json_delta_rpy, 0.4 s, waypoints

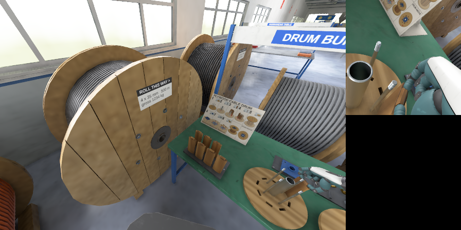R 437 -576 942, -5 18 -98, 98 21 -1, 15, tips 18 26 107, 17 66 108, 6 45 63, -10 42 56, -22 42 51. Base. Head 12 39. Camera 75 11 1564, 76 16 -63, 21 -98 0

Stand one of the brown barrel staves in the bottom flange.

{"arm": {"position": {"x": 0.9, "y": -0.2, "z": 9.3}, "rotation": {"roll": 0.0, "pitch": -0.1, "yaw": 0.0}, "grip": 0.23, "thumb": {"thumb_x": 0.0, "thumb_y": -5.4, "thumb_z": 0.0}, "index": {"index_x": 0.0, "index_y": 5.7, "index_z": 0.1}, "middle": {"middle_x": 0.0, "middle_y": -0.2, "middle_z": 0.5}, "ring": {"ring_x": -0.2, "ring_y": -0.2, "ring_z": 0.0}, "little": {"little_x": 0.4, "little_y": 0.0, "little_z": -0.1}}, "base": {"forward": 0.3, "left": -0.1, "turn_left": 0.0}}
